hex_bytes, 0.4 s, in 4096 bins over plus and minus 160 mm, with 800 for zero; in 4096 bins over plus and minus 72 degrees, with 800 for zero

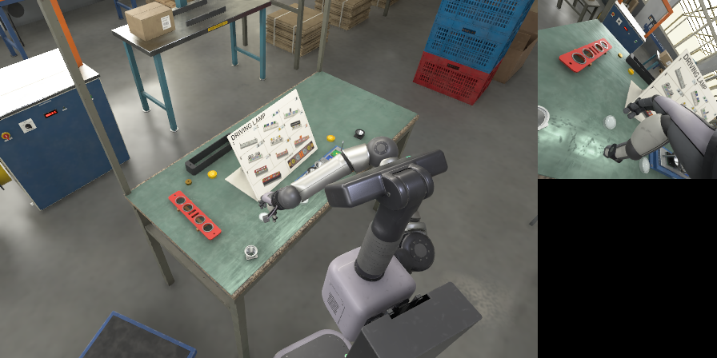R 12 988 750, 1 100 0, -53 0 85, 58, tips 12 4 105, 20 75 105, 6 75 105, -8 34 55. Base. Camera 1915, 1 74 68, 100 -1 0

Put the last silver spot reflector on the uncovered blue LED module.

B8F61C8B57FD801957465800800800800800800800800800800800800800800800
